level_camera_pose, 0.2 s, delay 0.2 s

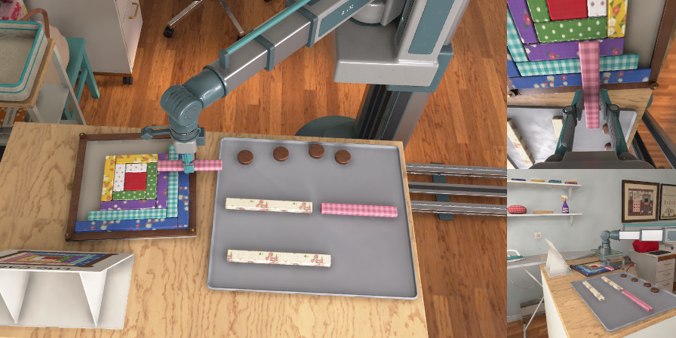R -133 1155 755, 1 100 0, -3 0 100, 27. Camera 1220, 2 84 54, 100 -3 0
R467789439501600500497500600027

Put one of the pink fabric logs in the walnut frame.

R439790452500600500495500600017
